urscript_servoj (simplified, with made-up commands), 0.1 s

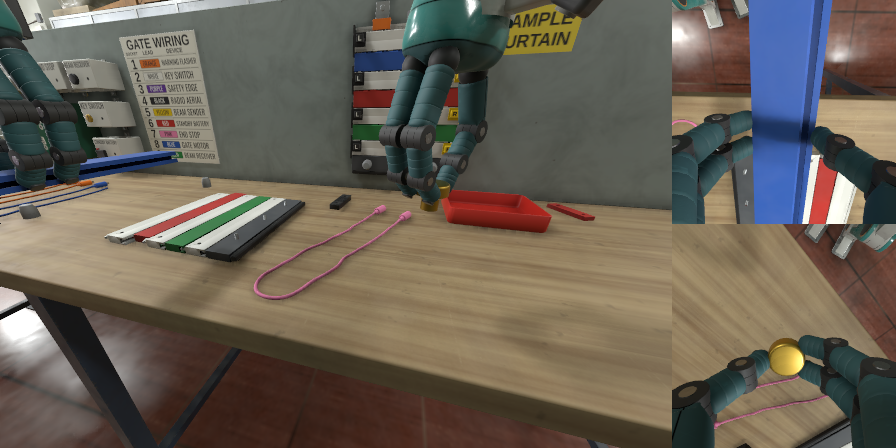R joints 92 50 -61 109 -87 98 134, 419 -91 1003, 1 0 -100, -57 82 -1, 20, tips 0 -19 145, 12 19 146, -12 18 146. L joints 78 78 -51 114 -81 97 128, 416 276 1016, 0 -2 -100, 29 96 -2, 42, tips 0 30 145, 12 -30 146, -12 -30 146. Torso joints 471. Base. Head 0 24. Camera 200 0 1056, 91 0 -41, 0 -100 0
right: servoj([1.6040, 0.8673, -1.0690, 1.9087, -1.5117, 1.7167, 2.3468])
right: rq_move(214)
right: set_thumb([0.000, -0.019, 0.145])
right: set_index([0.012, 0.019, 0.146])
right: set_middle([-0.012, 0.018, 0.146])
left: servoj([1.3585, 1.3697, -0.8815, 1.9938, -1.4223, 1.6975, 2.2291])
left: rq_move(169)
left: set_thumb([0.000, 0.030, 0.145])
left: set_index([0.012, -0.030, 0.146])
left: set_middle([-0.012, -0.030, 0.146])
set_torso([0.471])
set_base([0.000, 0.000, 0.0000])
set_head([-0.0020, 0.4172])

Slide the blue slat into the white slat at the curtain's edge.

right: servoj([1.5524, 0.8374, -1.1092, 1.9042, -1.5829, 1.6709, 2.3477])
right: rq_move(245)
right: set_thumb([0.000, -0.009, 0.142])
right: set_index([0.012, 0.012, 0.144])
right: set_middle([-0.012, 0.010, 0.144])
left: rq_move(199)
left: set_thumb([0.000, 0.004, 0.137])
left: set_index([0.012, -0.009, 0.140])
left: set_middle([-0.012, -0.007, 0.139])
set_head([-0.0050, 0.4166])
